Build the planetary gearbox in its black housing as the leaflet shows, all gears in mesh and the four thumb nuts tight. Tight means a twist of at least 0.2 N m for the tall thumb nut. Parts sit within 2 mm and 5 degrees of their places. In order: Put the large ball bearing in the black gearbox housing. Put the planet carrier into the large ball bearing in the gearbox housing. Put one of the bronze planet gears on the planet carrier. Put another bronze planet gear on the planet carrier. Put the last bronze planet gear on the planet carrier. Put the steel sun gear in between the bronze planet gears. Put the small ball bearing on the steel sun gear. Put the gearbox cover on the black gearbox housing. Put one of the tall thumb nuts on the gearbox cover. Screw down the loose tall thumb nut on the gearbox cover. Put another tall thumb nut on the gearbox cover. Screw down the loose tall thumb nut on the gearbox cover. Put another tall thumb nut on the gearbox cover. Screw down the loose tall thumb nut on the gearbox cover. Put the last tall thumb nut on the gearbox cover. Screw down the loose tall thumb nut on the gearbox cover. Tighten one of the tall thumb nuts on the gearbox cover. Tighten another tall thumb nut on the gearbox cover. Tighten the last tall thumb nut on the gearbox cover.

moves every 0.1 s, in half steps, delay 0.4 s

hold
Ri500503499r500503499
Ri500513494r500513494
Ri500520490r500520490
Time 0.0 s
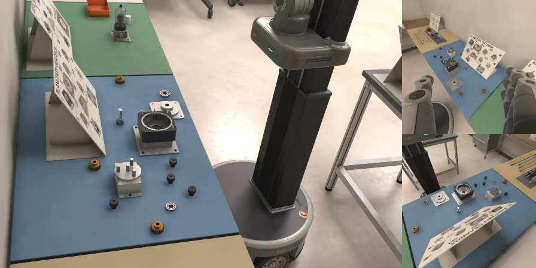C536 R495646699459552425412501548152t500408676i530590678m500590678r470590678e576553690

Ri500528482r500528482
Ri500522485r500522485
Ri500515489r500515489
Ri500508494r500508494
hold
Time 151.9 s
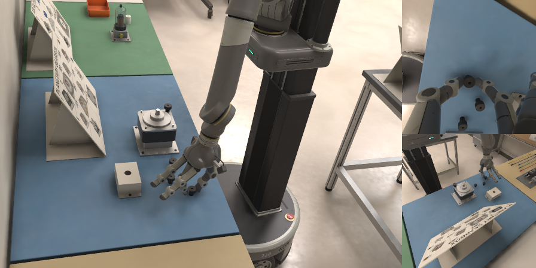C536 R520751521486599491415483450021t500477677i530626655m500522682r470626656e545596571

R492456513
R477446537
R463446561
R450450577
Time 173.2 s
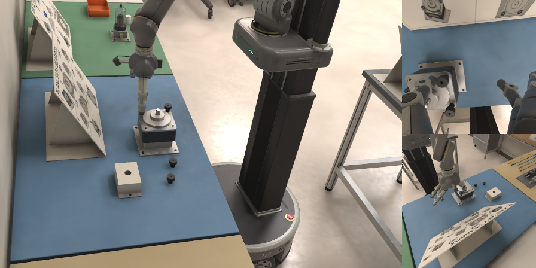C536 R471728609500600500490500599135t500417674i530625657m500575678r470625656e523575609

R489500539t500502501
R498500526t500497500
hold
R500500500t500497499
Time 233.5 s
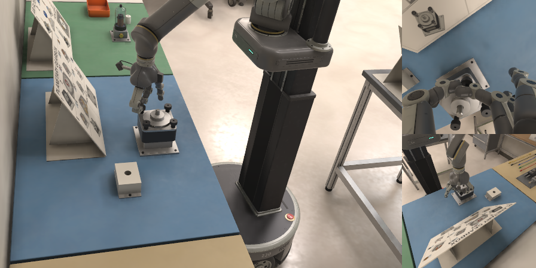C536 R474730595500600502539498592000t500473660i530595676m500485644r470594676e541590577

R505500509500514500500
R505500509500526500500
R503502509500528500500t500516489m500499505
R503502509500528500500t500513490i500501499m500502507r500502499
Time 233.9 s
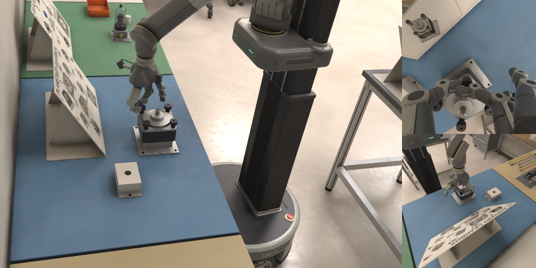C536 R473729595500600502545499589000t500473660i530595676m500485644r470594676e541590577

R503500509500528500500t500512491i500503498m500503508r500504498
R503500509500524500500i500504498r500505498
R503500507502514500500i500505498r500505498
Rt500511493i500504498m500506510r500504498
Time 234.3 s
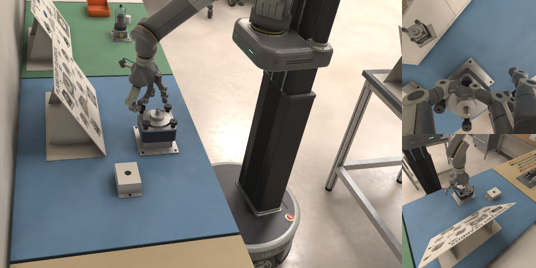C536 R473730595500600501557499582000t500473660i530595676m500485644r470594676e542591575

R503502505500502500500t500490501i500526483m500516515r500525483
Rt500492501i500521486m500514514r500521486
R503500505i500515490r500515490
Rt500498500i500501499m500508504r500502499
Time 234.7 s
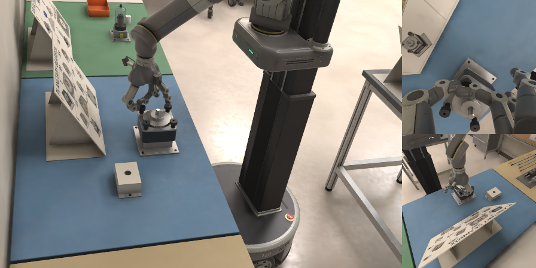C536 R473729596500600502569499572000t500472660i530599674m500485644r470599674e543593574

Ri500497502r500497503
Rt500501499i500496503m500504501r500495504
Ri500496503r500498501
Rt500502499i500496503m500501501
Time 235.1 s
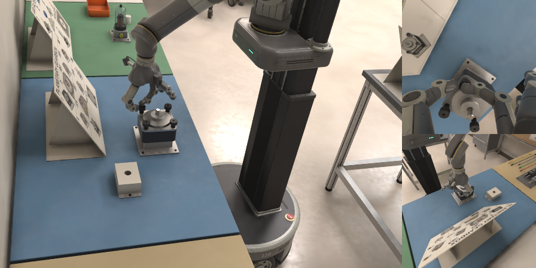C536 R474729596500600502569499572006t500466661i530620661m500495655r470619661e543593574

Ri500496503m500500501r500498501
Rt500503499i500497502r500495503
Ri500497502m500499500r500495504
Rt500503499i500497502r500496503
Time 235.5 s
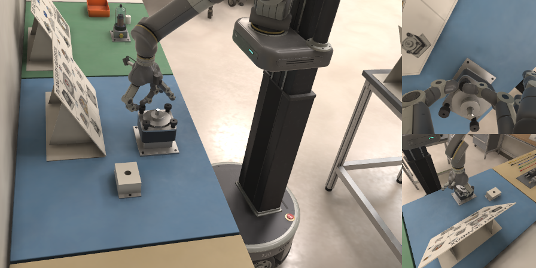C536 R474729596500600502569499572008t500466660i530616664m500498655r470616665e543593574

Ri500499501m500501500
R500498500t500503499i500505497m500511503r500504497
Rt500503499i500512491m500523505r500511492
Rt500503500i500513490m500527505r500513490
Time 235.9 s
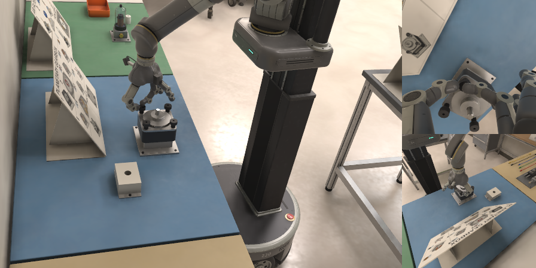C536 R474729596500600502570499572006t500468660i530612667m500497655r470612667e543593574

R500488502m500525504
R500466502500496500500t500502500m500520503
R500458498500482500500t500502498m500506501r500502498
R501476496500456500500t500501499m500499501
R497496495498434500500m500496500r500503497
